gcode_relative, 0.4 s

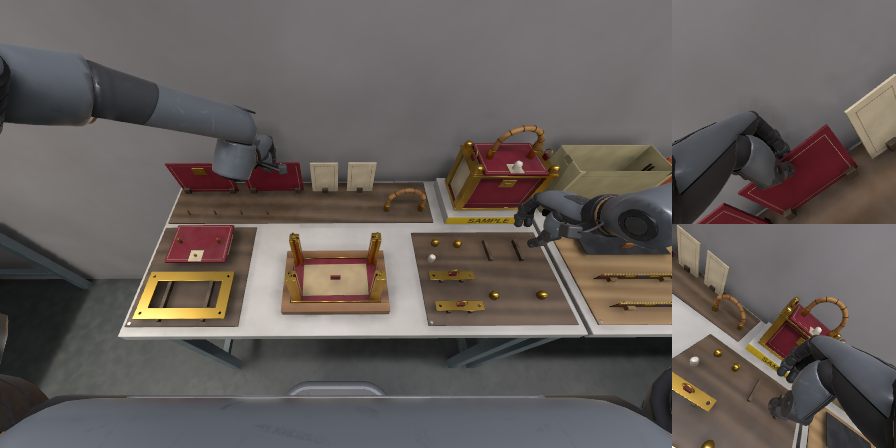R 437 -400 928, 0 0 -100, 100 1 0, 32, tips 17 22 123, 26 71 125, 6 71 124, -13 40 66. L 687 180 879, 28 0 -96, -96 2 -28, 0, tips 17 -38 123, 24 -53 124, 6 -53 125, -13 -40 60. Base. Head 0 55. Camera 123 0 1404, 57 0 -82, 0 -100 0

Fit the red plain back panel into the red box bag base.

T1 G91 G1 X0.0 Y0.0 Z0.0 A0.0 B0.0 C0.0 S32.6
T2 G91 G1 X-6.3 Y-2.7 Z41.5 A-0.4 B0.1 C2.4 S0.0
T2 M100 (ring) 0.0 -1.0 -1.8
